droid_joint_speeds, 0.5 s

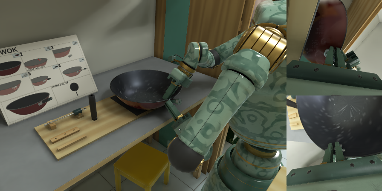R joints 58 -4 -76 109 67 -115 -45, 370 157 98, 35 39 -85, 0 -91 -42, 9. L joints 30 44 -98 103 31 117 12, 352 171 75, 80 -19 56, -46 39 80, 7. Torso joints 287. Base. Camera 24 830 537, 49 -71 -50, -82 -57 1

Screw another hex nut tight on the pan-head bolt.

[0.00, 0.00, 0.00, 0.00, 0.00, 0.00, 0.00, 0.94, -0.13, 0.02, 0.16, 0.02, 0.00, -0.14, -0.65, 0.84, 0.000, 0.000, 0.000, 0.000]
